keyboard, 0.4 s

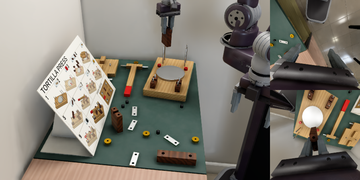R 141 505 1237, -1 100 -1, -95 -1 -32, 21. L 343 546 676, 0 100 0, 73 0 -68, 94. Base. Camera 1602, 0 56 83, 100 1 0

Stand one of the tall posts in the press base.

R> d1 f15 w55 e27 x21
